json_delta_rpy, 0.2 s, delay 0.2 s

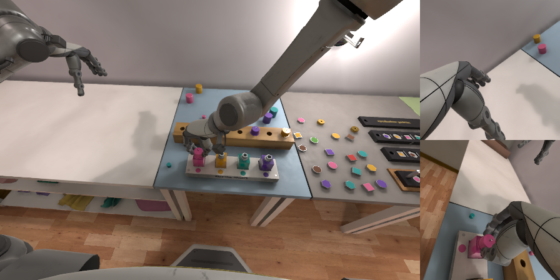R 451 71 90, 0 0 -100, 40 91 0, 21, tips 15 30 134, 26 67 135, 7 67 135, -11 47 60. L 609 440 234, 0 0 -100, -100 0 0, 104, tips 9 10 133, 25 -112 135, 6 -113 135, -11 -113 131. Base. Camera 132 8 539, 64 5 -77, 7 -100 0

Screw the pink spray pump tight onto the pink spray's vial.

{"right": {"thumb": {"thumb_x": -2.0, "thumb_y": -14.2, "thumb_z": 3.0}, "index": {"index_x": 1.0, "index_y": 7.0, "index_z": 2.0}, "middle": {"middle_x": 0.0, "middle_y": 7.1, "middle_z": 2.1}}}
